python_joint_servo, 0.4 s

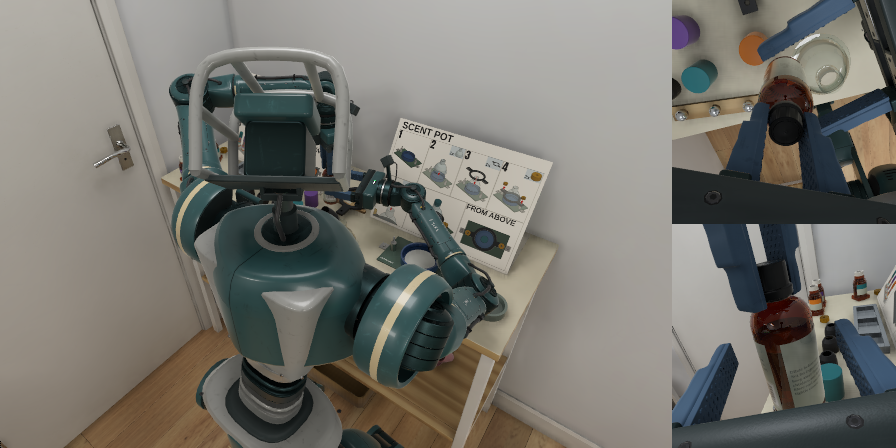R joints 56 3 -62 75 -51 49 -74, 420 215 185, -28 96 0, 96 28 0, 76. L joints 129 51 -114 108 116 -90 -155, 414 231 229, -1 -2 -100, -45 -89 2, 24. Torso joints 388. Base. Camera -338 -396 855, 60 48 -64, 62 -79 -2
right.servo_j([0.971, 0.056, -1.075, 1.309, -0.894, 0.857, -1.299])
right.gripper.move(0.076)
left.servo_j([2.257, 0.895, -1.997, 1.887, 2.022, -1.564, -2.706])
left.gripper.move(0.024)
torso.move(0.388)
base.move(0.000, 0.000, 0.000)

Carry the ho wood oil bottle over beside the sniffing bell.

right.servo_j([0.982, -0.025, -1.098, 1.254, -0.917, 0.819, -1.300])
left.gripper.move(0.015)
